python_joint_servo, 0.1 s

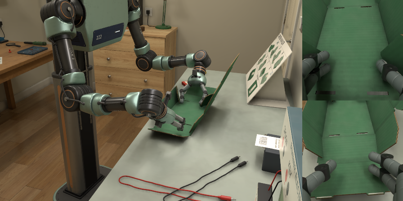R joints 21 17 84 66 -103 9, 512 -173 55, -3 74 -67, 100 4 0, 52, tips 0 -36 145, 12 34 147, -12 34 147. L joints 9 11 96 59 -94 9, 482 123 22, 9 -74 -66, -100 -4 -9, 76, tips 0 48 145, 12 -46 147, -12 -45 147. Torso joints 732. Base. Camera 924 -1102 601, -43 81 -41, 88 47 0
right.servo_j([0.366, 0.289, 1.470, 1.144, -1.799, 0.160])
right.gripper.move(0.052)
right.move_thumb(0.000, -0.036, 0.145)
right.move_index(0.012, 0.034, 0.147)
right.move_middle(-0.012, 0.034, 0.147)
left.servo_j([0.157, 0.189, 1.669, 1.032, -1.636, 0.162])
left.gripper.move(0.076)
left.move_thumb(0.000, 0.048, 0.145)
left.move_index(0.012, -0.046, 0.147)
left.move_middle(-0.012, -0.045, 0.147)
torso.move(0.732)
base.move(0.000, 0.000, 0.000)

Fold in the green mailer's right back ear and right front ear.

right.servo_j([0.373, 0.280, 1.450, 1.133, -1.801, 0.142])
right.gripper.move(0.063)
right.move_thumb(0.000, -0.040, 0.145)
right.move_index(0.012, 0.038, 0.147)
right.move_middle(-0.012, 0.038, 0.147)
left.servo_j([0.146, 0.178, 1.652, 1.005, -1.610, 0.132])
left.gripper.move(0.077)
left.move_thumb(0.000, 0.046, 0.146)
left.move_index(0.012, -0.047, 0.146)
left.move_middle(-0.012, -0.050, 0.147)
torso.move(0.731)
